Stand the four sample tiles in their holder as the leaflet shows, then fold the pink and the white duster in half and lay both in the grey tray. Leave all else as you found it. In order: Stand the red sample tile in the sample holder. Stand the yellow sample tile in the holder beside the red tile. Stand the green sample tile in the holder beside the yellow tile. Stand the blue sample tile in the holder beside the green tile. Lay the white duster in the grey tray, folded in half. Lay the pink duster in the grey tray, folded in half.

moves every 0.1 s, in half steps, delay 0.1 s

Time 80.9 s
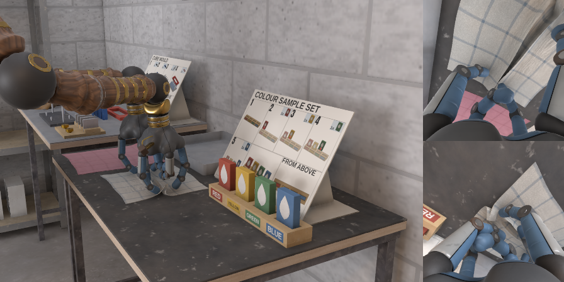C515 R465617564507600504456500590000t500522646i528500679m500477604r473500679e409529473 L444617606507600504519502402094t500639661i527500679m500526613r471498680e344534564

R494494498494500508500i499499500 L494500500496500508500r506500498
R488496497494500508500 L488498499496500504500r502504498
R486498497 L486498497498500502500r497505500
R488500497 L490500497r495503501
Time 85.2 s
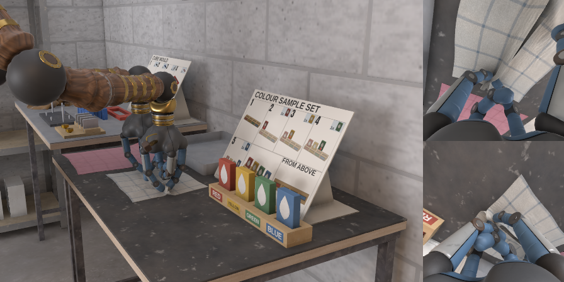C515 R464616563500600500456500590000t500522644i511500678m500477605r491500677e411528476 L443616606501600500520500402094t500639661i514499680m500526613r493501676e347532564

R494448498t500507490 L492450498498500502500
R494454498 L494454498i490501495
R496470500t500508489 L494468500
R498486500 L496484502
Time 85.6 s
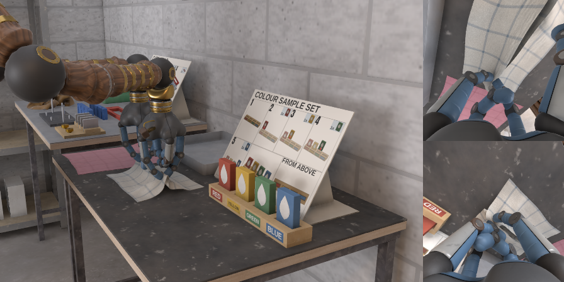C515 R463607563500600500456500590000t500522644i511500678m500477604r491500677e412526473 L442607605500600499519499402094t500639661i512499678m500526613r492502677e347530562

R498494502
hold
hold
hold
R498488500500500498500 L498488502
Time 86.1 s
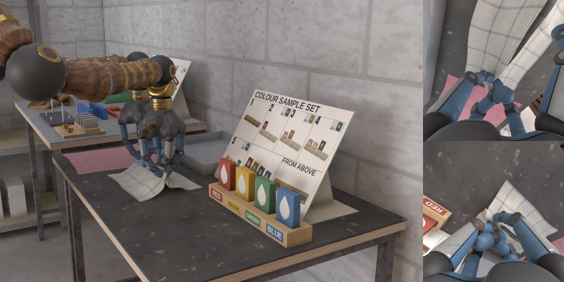C515 R463606563500600500456500590000t500522643i511500678m500477605r491500677e412525473 L442606606500600499520499402094t500639661i512499678m500526613r492502677e348530562

R502474502502500496500 L500474502502500498500
R504452504504500494500 L504450504504500494500e501486486
R506432508504500492500 L508432508505500490500e503482482
R515420515505500490500 L515420515505500490500
